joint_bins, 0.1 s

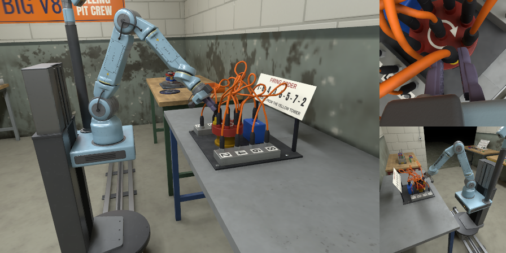R joints 20 19 -5 121 -119 12 124, 536 -258 1017, 55 -47 -69, -64 -77 1, 17. Torso joints 487. Base. Camera 196 -1250 1297, 21 92 -33, 97 -23 -3

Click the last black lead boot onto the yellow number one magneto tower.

132 129 132 129 121 130 133 0 128 128 128 128
